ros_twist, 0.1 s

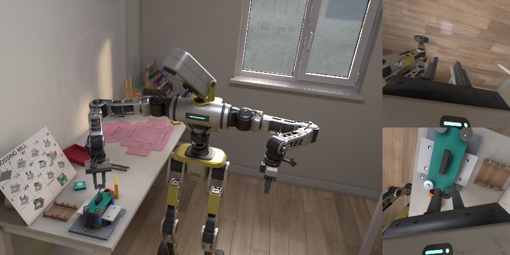R 436 -361 138, 15 9 -98, 50 -86 0, 24. L 331 369 229, 0 -2 -100, 100 0 0, 40. Base. Camera 1564 288 1072, -88 -19 -44, -24 97 6

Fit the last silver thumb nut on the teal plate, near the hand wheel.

right_twist: {linear: {x: -0.004, y: -0.005, z: -0.031}, angular: {x: 0.00, y: 0.00, z: 0.00}}
right_gripper: {position: 0.014}
left_twist: {linear: {x: 0.000, y: 0.000, z: 0.000}, angular: {x: 0.00, y: 0.00, z: 0.00}}
left_gripper: {position: 0.040}
cmd_vel: {linear: {x: 0.000, y: 0.000}, angular: {z: 0.00}}
